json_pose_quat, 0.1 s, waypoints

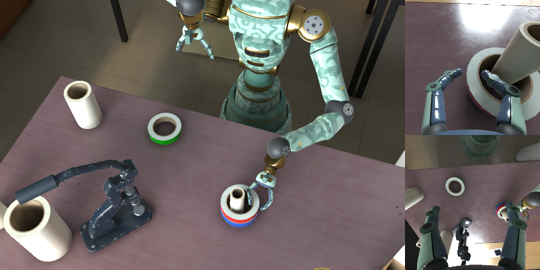R 340 -110 1149, 0 0 -100, 0 100 0, 83, tips 0 -50 96, 0 49 97. L 588 151 860, 86 -11 -50, -12 -99 0, 24, tips 0 17 95, 0 -18 96. Camera 1111 238 2025, -50 -23 -84, -34 94 -5
{"right": {"position": [0.340, -0.110, 1.149], "rotation": [0.001, 0.000, -1.000, 0.001], "gripper": 0.083, "thumb": [0.000, -0.050, 0.096], "index": [0.000, 0.049, 0.097]}, "left": {"position": [0.588, 0.151, 0.860], "rotation": [0.031, 0.866, -0.053, 0.497], "gripper": 0.024, "thumb": [0.000, 0.017, 0.095], "index": [0.000, -0.018, 0.096]}}

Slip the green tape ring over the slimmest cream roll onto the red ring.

{"right": {"position": [0.340, -0.109, 1.150], "rotation": [0.000, 0.000, -1.000, 0.001]}, "left": {"position": [0.578, 0.155, 0.869], "rotation": [0.030, 0.866, -0.050, 0.497], "gripper": 0.035, "thumb": [0.000, 0.023, 0.096], "index": [0.000, -0.024, 0.096]}}
